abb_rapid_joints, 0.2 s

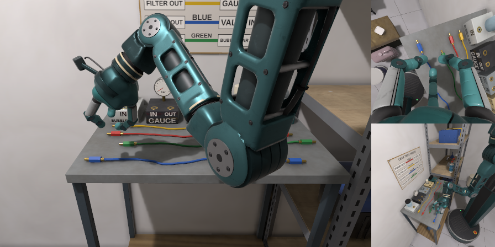R joints 10 1 124 43 -96 88, 480 17 124, 53 -3 -85, -5 -100 1, 27, tips 0 -22 152, 19 11 152, -19 11 152. Torso joints 765. Base. Camera -38 253 384, 66 -61 -45, -68 -73 0
MoveAbsJ [9.5,1.4,123.5,43.2,-96.0,87.6], vmax, fine, tool0;
g_MoveTo 27.1;
Set_thumb [0.0,-22.2,152.3];
Set_index [18.7,10.8,152.3];
Set_middle [-18.9,10.9,152.4];
Set_torso [765.0];
Set_base [0.0,0.0,0.0];

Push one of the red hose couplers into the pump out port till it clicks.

MoveAbsJ [10.2,0.0,126.3,38.1,-99.9,81.0], vmax, fine, tool0;
g_MoveTo 27.5;
Set_thumb [0.0,-22.5,153.0];
Set_index [19.1,10.9,152.5];
Set_middle [-19.3,11.0,152.5];
Set_base [0.1,0.0,0.0];
